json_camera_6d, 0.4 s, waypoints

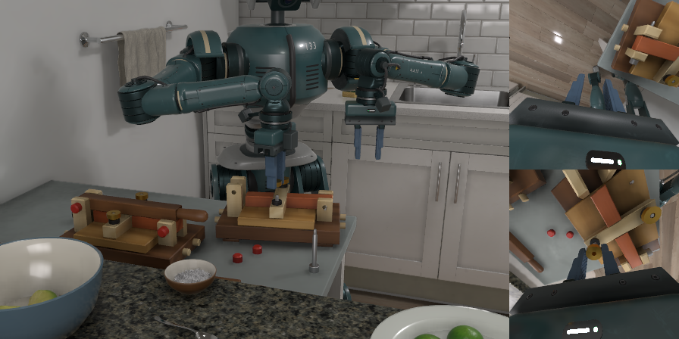R 45 24 1218, 1 95 31, 47 -28 84, 27. L 263 -37 1311, 1 95 31, -99 -2 10, 35. Base. Camera 543, -1 -95 -31
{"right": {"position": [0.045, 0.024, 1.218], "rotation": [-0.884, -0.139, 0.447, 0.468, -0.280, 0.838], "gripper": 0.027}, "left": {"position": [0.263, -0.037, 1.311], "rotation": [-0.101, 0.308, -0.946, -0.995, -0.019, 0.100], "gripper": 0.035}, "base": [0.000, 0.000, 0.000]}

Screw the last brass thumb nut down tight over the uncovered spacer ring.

{"right": {"position": [0.047, 0.033, 1.219], "rotation": [-0.885, -0.133, 0.446, 0.465, -0.282, 0.839], "gripper": 0.000}, "left": {"position": [0.262, -0.037, 1.311], "rotation": [-0.101, 0.308, -0.946, -0.995, -0.019, 0.100], "gripper": 0.035}, "base": [0.000, 0.000, 0.000]}
